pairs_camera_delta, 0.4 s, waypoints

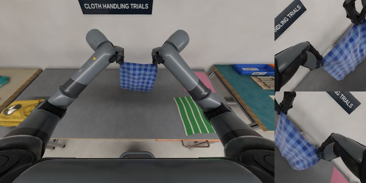R 114 -179 583, -3 52 85, -22 -84 50, 0, tips 15 43 123, 24 48 124, 6 50 125, -13 48 121. L -104 -186 586, 4 51 86, -31 83 -47, 0, tips 16 -42 123, 24 -51 125, 6 -46 124, -13 -47 121. Base. Head 0 52. Camera 1461, 0 -61 -79

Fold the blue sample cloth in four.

R: position x=+2 y=+15 z=+25 rotation rx=-2.2 ry=+0.3 rz=-0.7 thumb thumb_x=+7 thumb_y=+36 thumb_z=-20 index index_x=-2 index_y=-21 index_z=-12 middle middle_x=+0 middle_y=-13 middle_z=-7 ring ring_x=+0 ring_y=+0 ring_z=+0 | L: position x=+0 y=+16 z=+25 rotation rx=-2.3 ry=+0.1 rz=+1.5 thumb thumb_x=+6 thumb_y=-34 thumb_z=-20 index index_x=-2 index_y=+25 index_z=-12 middle middle_x=+0 middle_y=+9 middle_z=-5 ring ring_x=-1 ring_y=+0 ring_z=+0 | base forward=+0 left=+0 turn_left=+0.0 | head pan=+0.1 tilt=+0.0
